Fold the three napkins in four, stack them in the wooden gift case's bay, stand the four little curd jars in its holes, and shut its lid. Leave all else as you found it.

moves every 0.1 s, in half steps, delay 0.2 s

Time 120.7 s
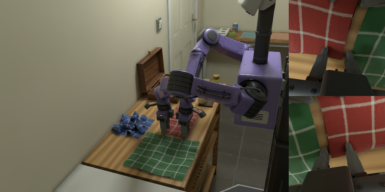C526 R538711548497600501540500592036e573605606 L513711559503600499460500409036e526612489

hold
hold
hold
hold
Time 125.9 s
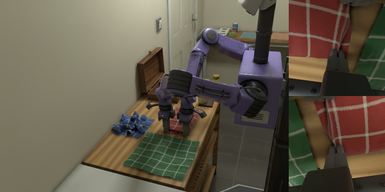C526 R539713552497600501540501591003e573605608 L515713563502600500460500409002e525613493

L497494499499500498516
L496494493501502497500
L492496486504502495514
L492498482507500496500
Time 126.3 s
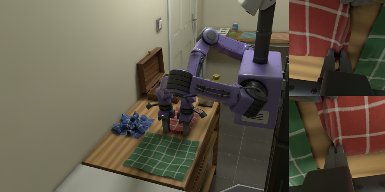C526 R539713552497600501540501591003e573605608 L515712563502600499459500409022e525613493

L491500480507500496500
hold
hold
hold
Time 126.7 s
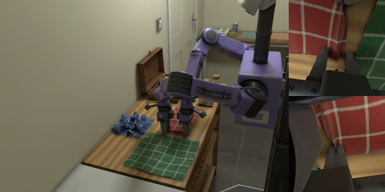C526 R539713552497600501540501591003e573605608 L514712560504600502459504409036e525613489

hold
hold
hold
hold
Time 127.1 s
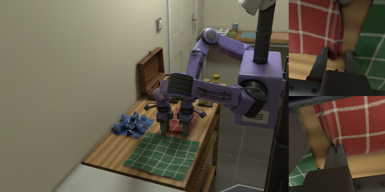C526 R539713552497600501540501591003e573605608 L513712559504600503459505409036e525613487

hold
hold
hold
hold
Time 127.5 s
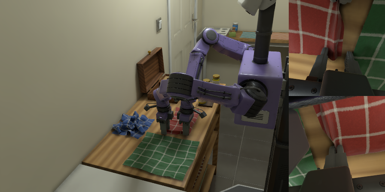C526 R539713552497600501540501591003e573605608 L513712559504600503459505409036e525613487

hold
hold
hold
hold
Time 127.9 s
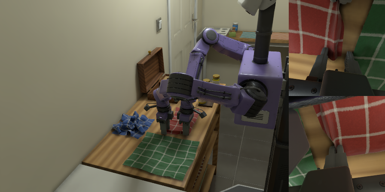C526 R539713552497600501540501591003e573605608 L513712559504600503459505409036e525613487

hold
hold
hold
hold
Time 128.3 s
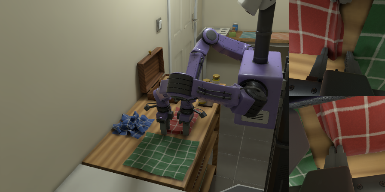C526 R539713552497600501540501591003e573605608 L513712559504600503459505409036e525613487

hold
hold
hold
hold
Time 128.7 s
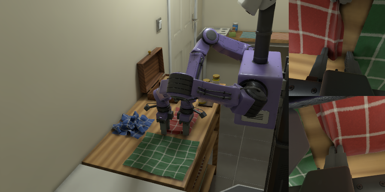C526 R539713552497600501540501591003e573605608 L513712559504600503459505409036e525613487

hold
hold
hold
hold
